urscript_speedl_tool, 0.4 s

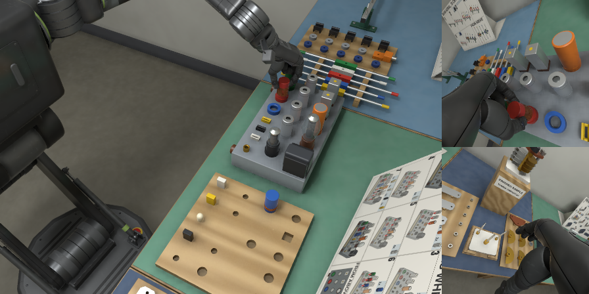R -329 559 101, 0 100 0, 72 0 -70, 96, tips 15 -12 123, 21 106 124, 4 106 125, -13 107 122, -28 104 102. L 165 711 812, -1 100 2, -98 0 -21, 13, tips 15 -26 124, 15 -64 125, 7 -45 63, -10 -43 56, -22 -42 51. Base. Camera 807, 0 77 64, 100 1 0

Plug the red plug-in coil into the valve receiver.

speedl(in_tool([0.001, 0.001, 0.000, 0.00, 0.00, 0.00]), a=5) # right
rq_move(0) # right
set_thumb([0.000, 0.000, 0.000]) # right
set_index([0.000, 0.000, 0.000]) # right
set_middle([0.000, 0.000, 0.000]) # right
set_ring([0.000, 0.000, 0.000]) # right
set_little([0.000, 0.000, 0.000]) # right
speedl(in_tool([0.000, 0.001, -0.001, 0.00, 0.00, 0.00]), a=5) # left
rq_move(199) # left
set_thumb([-0.007, 0.075, 0.018]) # left
set_index([-0.010, -0.074, 0.021]) # left
set_middle([0.000, 0.000, 0.004]) # left
set_ring([0.001, 0.001, 0.005]) # left
set_little([-0.001, 0.001, 0.004]) # left
set_base([0.000, 0.000, 0.000])
